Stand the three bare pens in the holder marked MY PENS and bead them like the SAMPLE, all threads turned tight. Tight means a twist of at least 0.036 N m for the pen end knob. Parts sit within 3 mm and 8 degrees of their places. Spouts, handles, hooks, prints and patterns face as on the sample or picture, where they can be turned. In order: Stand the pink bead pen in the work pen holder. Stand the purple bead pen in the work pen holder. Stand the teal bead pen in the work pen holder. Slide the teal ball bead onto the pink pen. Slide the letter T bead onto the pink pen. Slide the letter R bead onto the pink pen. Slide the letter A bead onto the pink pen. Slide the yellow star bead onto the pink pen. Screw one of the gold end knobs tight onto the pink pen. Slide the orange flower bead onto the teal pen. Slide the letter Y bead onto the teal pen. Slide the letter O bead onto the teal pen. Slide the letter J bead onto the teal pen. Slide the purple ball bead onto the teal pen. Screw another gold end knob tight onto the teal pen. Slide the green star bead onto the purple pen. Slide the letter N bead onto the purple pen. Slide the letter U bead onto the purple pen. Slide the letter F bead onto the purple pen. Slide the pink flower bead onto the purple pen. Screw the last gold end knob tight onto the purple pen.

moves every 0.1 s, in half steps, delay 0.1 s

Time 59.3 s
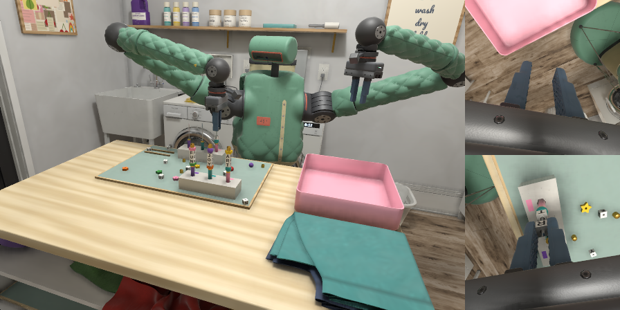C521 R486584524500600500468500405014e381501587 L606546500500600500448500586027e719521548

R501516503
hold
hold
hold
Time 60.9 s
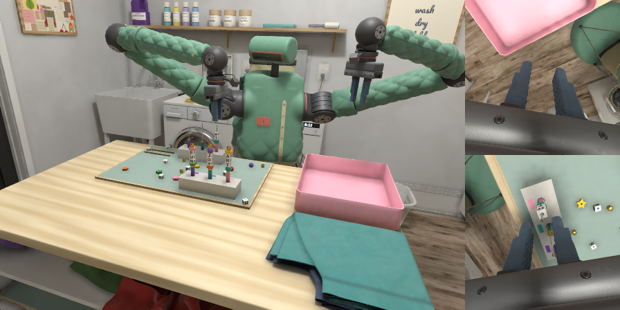C521 R487568522506600495456498410025e379501595 L606546501500600500448500586027e719521548

R509528430493522486500
R510562419492520488500e510506443
R509578416491520490500e512510433
R510582415490520489500
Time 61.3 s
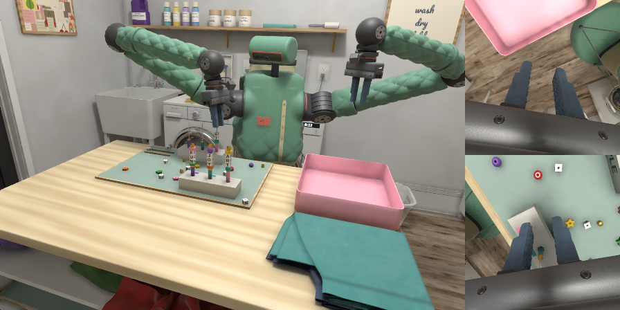C521 R489578506514598489443498418025e381502586 L606547500500600500448500586027e719521548

R511582417490520489500
R511580417490520487500
R510578419492520488500
R508580418491520490500
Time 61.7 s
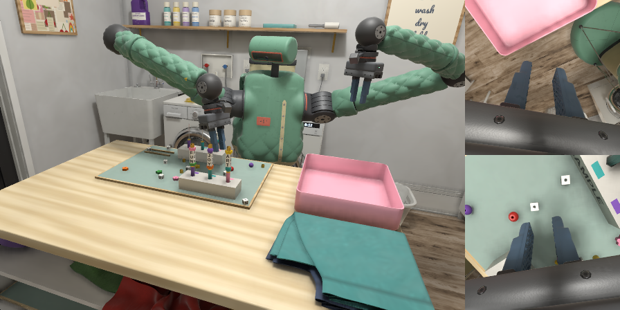C521 R491595489520596481432499427025e385503573 L606546500500600500448500586027e719521548

R508570427491516490500
R507558440492514492500e519518438
R502532466495508496500e512516459
hold
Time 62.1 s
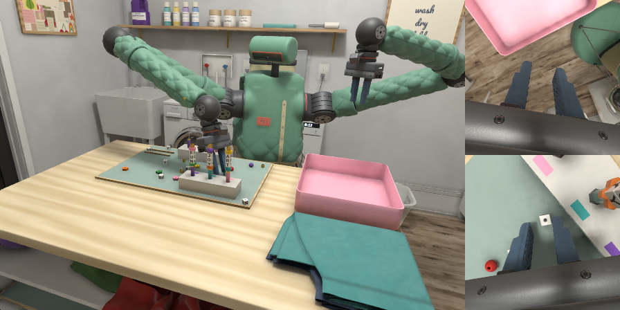C521 R492607476522594475425500433025e388506562 L606547500500600500448500586027e719521548

R501498503
R501498503498500499500
hold
R499502502
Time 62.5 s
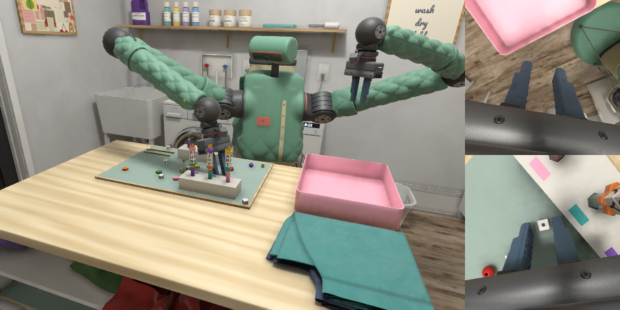C521 R492607476523594474425500434025e388506562 L606546501500600500448500586027e719521548

R499510502500498500500
R500520504500494500500
R500522504
R501518503
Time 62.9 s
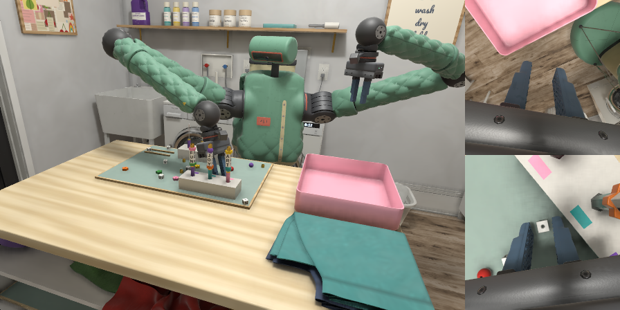C521 R492611476523594475427500432025e388507561 L606546500500600500448500586027e719521548

R501510503
hold
R499498502
hold
hold
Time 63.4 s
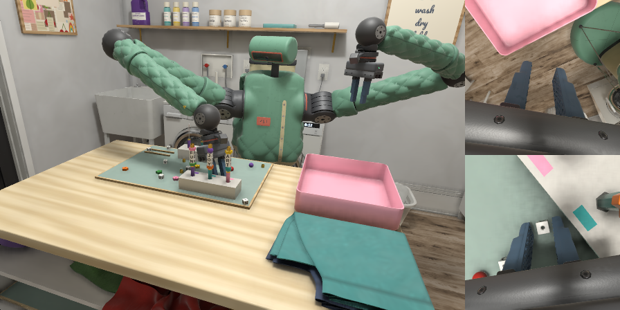C521 R492613476523594475427500432025e388508560 L606546500500600500448500586027e719521548

hold
R499498502500498500485
hold
hold
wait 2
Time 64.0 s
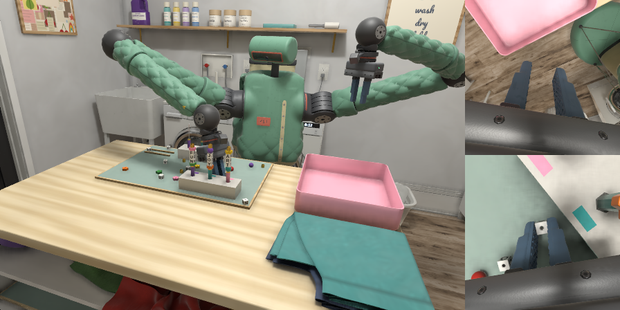C521 R492613476524594475428500431014e388508560 L606546500500600500448500586027e719521548

R501496503500500500496
R500486504500500500504
R499468506500498500500
R497446521500496500500
R494428543500494500500
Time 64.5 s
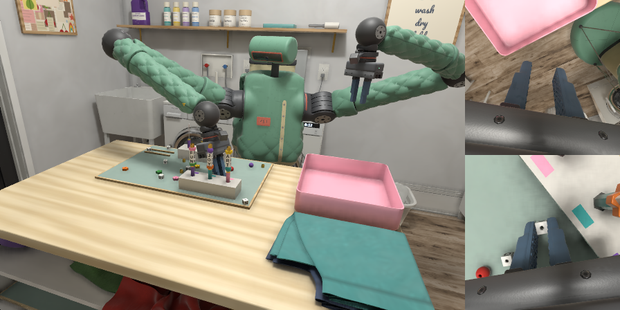C521 R492607478524594476429500430014e387507564 L606547500500600500448500586027e719521548

R492420567500486500500
R490420581500474500500
R490424587500470500500
R489426589500472500500
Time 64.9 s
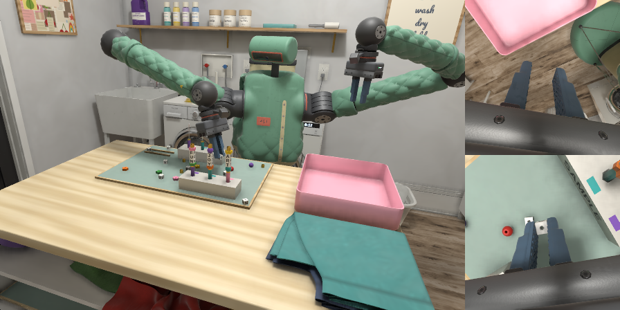C521 R490591493527594479440500420014e378510580 L606546501500600500448500586027e719521548

R489430589500474500500e459540563
R488430591502472501500e461544559
R490432592502470501500
R491438588502472501500
